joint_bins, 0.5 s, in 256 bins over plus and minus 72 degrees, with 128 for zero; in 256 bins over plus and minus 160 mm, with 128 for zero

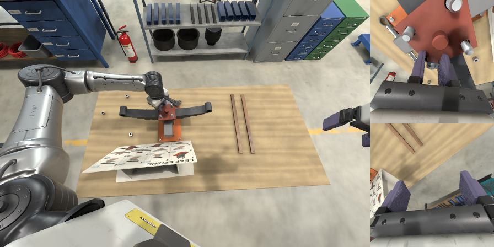R joints 115 54 -112 98 -76 87 -139, 530 -330 1237, 0 0 -100, 0 -100 0, 94. L joints 70 58 -93 109 73 -76 133, 462 300 986, 0 0 -100, -98 19 0, 26. Torso joints 470. Base. Camera 211 26 1594, 33 17 -93, 46 -89 0

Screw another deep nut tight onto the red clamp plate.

128 128 128 128 128 128 128 255 128 128 128 128 128 128 128 0 128 128 128 128
